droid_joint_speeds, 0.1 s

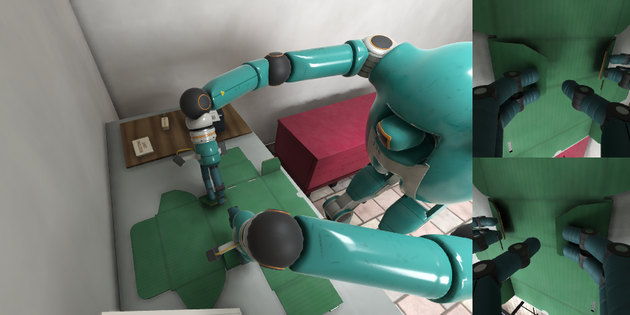R joints 107 39 -65 45 -69 78 -64, 676 -56 46, 0 51 -86, 1 -86 -51, 24, tips 0 -21 145, 12 20 147, -12 21 147. L joints 102 39 -54 49 -79 82 -59, 669 59 44, 0 -51 -86, 2 -86 51, 24, tips 0 20 145, 12 -21 147, -12 -20 147. Torso joints 395. Base. Camera 768 291 530, -27 -66 -70, -92 38 0

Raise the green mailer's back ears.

[-0.01, -0.07, -0.04, -0.03, -0.04, -0.03, 0.03, 0.79, 0.000, 0.000, 0.000, 0.000, 0.000, 0.000, 0.000, 0.000, 0.000, -0.02, -0.06, -0.04, -0.02, -0.04, -0.04, 0.02, 0.80, 0.000, 0.000, 0.000, 0.000, 0.000, 0.000, 0.000, 0.000, 0.000, 0.000, 0.000, 0.000, 0.00]
